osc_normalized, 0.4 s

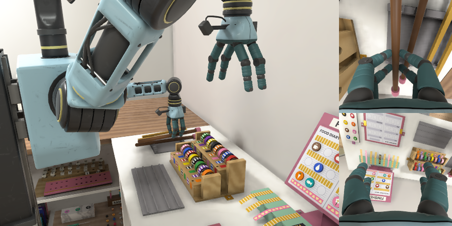R 392 -267 416, 0 0 -100, 0 100 0, 112, tips 19 -66 131, 19 66 131, -19 66 131, -19 -66 131. L 534 270 72, 1 -1 -100, 9 100 -1, 10, tips 19 13 131, 19 -13 131, -19 -13 131, -19 14 131. Base. Camera -15 -735 532, 44 85 -30, 88 -47 -3

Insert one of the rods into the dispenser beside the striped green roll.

[0.000, 0.000, 0.000, 0.000, 0.000, 0.000, -1.00, 0.000, 0.000, 0.000, 0.000, 0.000, 0.000, 0.000, 0.000, 0.000, 0.000, 0.000, 0.000, 0.113, 0.101, 0.033, -0.046, -0.032, 0.426, 1.00, 0.000, 0.000, 0.000, 0.000, 0.000, 0.000, 0.000, 0.000, 0.000, 0.000, 0.000, 0.000, 0.000, 0.000, 0.000]
